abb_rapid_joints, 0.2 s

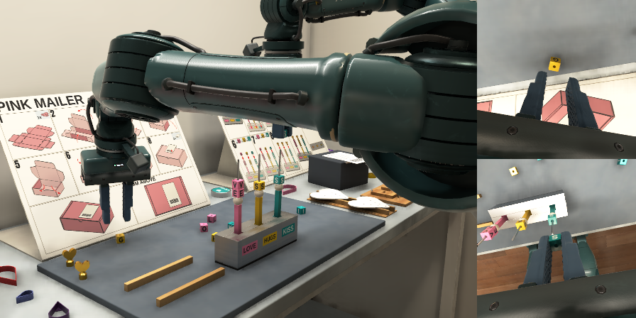R joints 122 21 -108 99 -62 82 69, 420 -51 218, -1 -2 -100, 2 -100 2, 13. L joints 94 19 -109 55 103 -67 8, 638 145 65, 16 -8 -98, 44 90 0, 25. Torso joints 338. Base. Camera -101 686 370, 63 -75 -22, -76 -65 1
T_ROB_R: MoveAbsJ [121.5,21.1,-107.7,98.6,-61.6,82.3,69.3], vmax, fine, tool0;
T_ROB_R: g_MoveTo 13.4;
T_ROB_L: MoveAbsJ [94.3,18.6,-109.5,54.7,102.6,-67.5,8.4], vmax, fine, tool0;
T_ROB_L: g_MoveTo 25.0;
Set_torso [338.0];
Set_base [0.0,0.0,0.0];

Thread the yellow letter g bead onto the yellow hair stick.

T_ROB_R: MoveAbsJ [121.8,20.3,-108.2,98.4,-61.5,81.1,70.2], vmax, fine, tool0;
T_ROB_R: g_MoveTo 8.6;
T_ROB_L: MoveAbsJ [94.5,18.7,-109.6,55.1,102.4,-67.3,8.8], vmax, fine, tool0;
Set_base [-0.2,-0.1,0.0];
